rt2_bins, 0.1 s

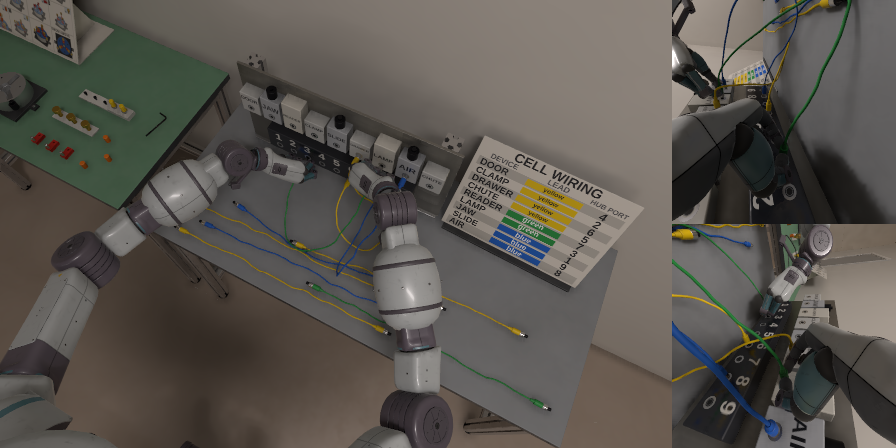R 997 -63 212, 79 -5 -61, 6 100 0, 1, tips 24 43 133, 28 73 135, 8 56 79. L 999 176 80, 78 -1 -62, 2 100 0, 1, tips 24 -43 133, 27 -73 135, 9 -56 79. Base. Camera 365 -266 1279, 37 20 -91, 46 -89 0

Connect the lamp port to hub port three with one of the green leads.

0 128 128 128 128 128 128 255 128 127 129 128 129 129 128 128 128 128 128 128 128 128 128 255 128 127 127 129 129 127 128 128 128 128 128 128
